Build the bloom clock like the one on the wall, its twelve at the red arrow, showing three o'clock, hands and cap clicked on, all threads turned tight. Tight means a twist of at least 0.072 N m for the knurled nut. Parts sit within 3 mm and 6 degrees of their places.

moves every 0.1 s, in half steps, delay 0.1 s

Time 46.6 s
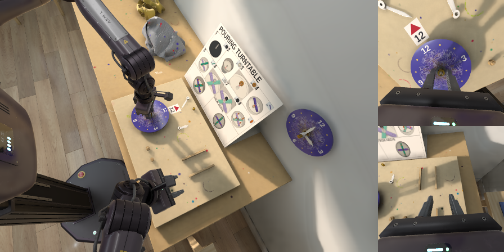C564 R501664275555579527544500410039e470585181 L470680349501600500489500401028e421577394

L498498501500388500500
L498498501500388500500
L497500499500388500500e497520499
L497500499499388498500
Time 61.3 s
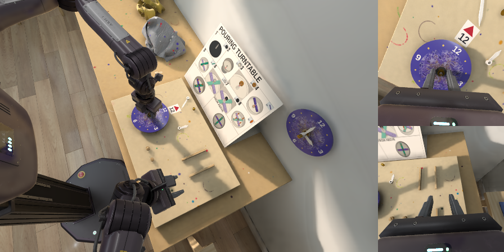C564 R502664275555579527544500410039e470586181 L470680349500600500587500451028e419584395

L498500501500390500500e502496499
L500498500499390498500
L496500501500392500500e502500499
L496498501500392500500
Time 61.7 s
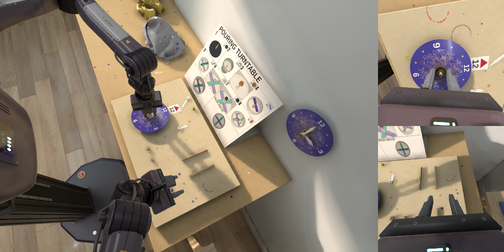C564 R501664275555579527544500410039e470585181 L470681349500600500595500531028e418586395

L498498501500392500500e503496498
L498500501500390500500e503498498
L500498500499390498500e502498499
L497500499499392498500e502498499
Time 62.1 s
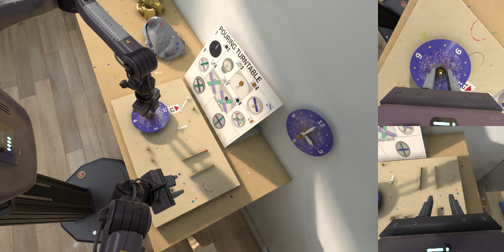C564 R501664275555579527544500410039e470585181 L470681349500600500542500591028e419585395

L496498501500404500500
L496498501498426501500
L498498501498452501481
L498500501500478500500
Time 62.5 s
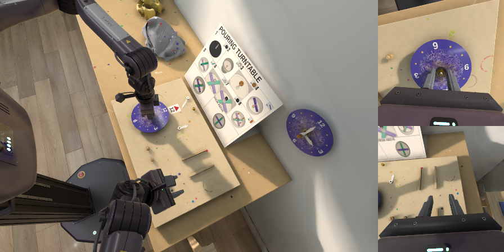C564 R501664275555579527544500410039e470585181 L470680349500600500479500598028e418587395

hold
hold
hold
hold
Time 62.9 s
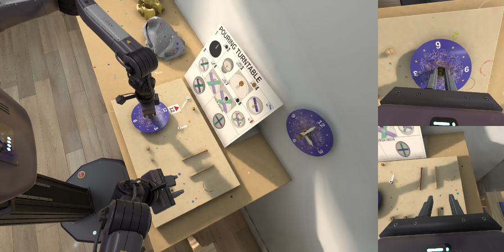C564 R501664275555579527544500410039e470585181 L470681349500600500474500597017e418587395

L498498501500526500500
L498498501500568500500e506482498
L497498499500598500500
L497498499500608500500
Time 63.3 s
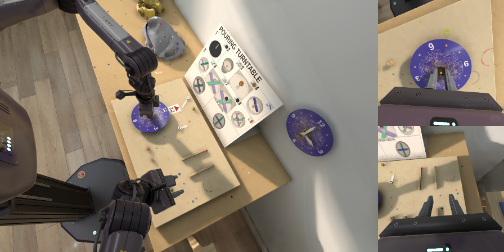C564 R501664275555579527544500410039e470585181 L470681349500600500507500600017e419586395

L498498501502608499500e508474497
L498498501502608499500
L498498501500608500500
L497498502500608500500e509472492
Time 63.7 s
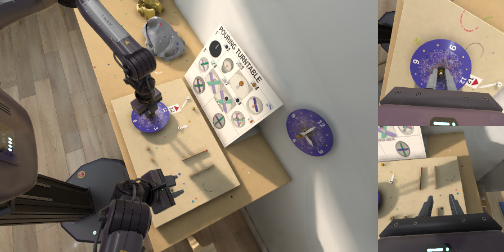C564 R501664275555579527544500410039e470586181 L470681349500600500578500563017e420581394

L498498501500608500500
L497498499502608499500
L497500499502608499500
L498498501500608500500e509472492
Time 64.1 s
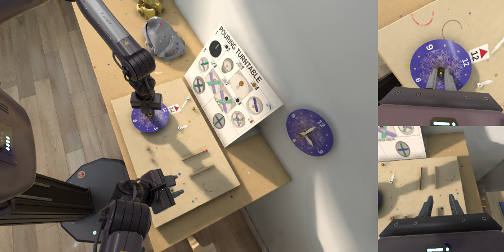C564 R501664275555579527544500410039e470585181 L470681348500600500599500486017e422575393

L498498501500608500500
L498498501500608500500
L497498499500608500500e510468486
L498498501499608498500
